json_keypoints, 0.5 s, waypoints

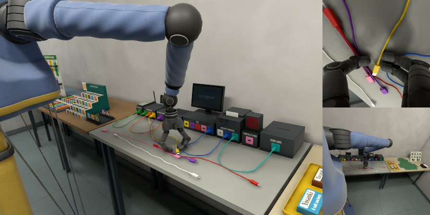R 480 -557 4, -8 -9 -99, 77 -64 0, 25, tips 0 -25 159, 15 23 159, -15 23 160. Base. Camera -368 -1119 570, 77 56 -31, 57 -82 -9
{"arm": {"points": [489.3, -546.9, 123.1, 462.7, -542.9, 4.0, 497.4, -571.7, 3.8], "thumb": [0.0, -24.9, 159.3], "index": [15.2, 22.7, 159.4], "middle": [-15.2, 22.7, 159.7]}, "base": [0.0, 0.0, 0.000]}

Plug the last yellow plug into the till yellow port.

{"arm": {"points": [485.7, -552.5, 146.2, 455.6, -546.5, 27.2, 496.5, -580.4, 27.0], "thumb": [0.0, -28.1, 158.2], "index": [15.2, 28.2, 161.8], "middle": [-15.2, 25.7, 160.7]}, "base": [0.1, 0.0, 0.000]}
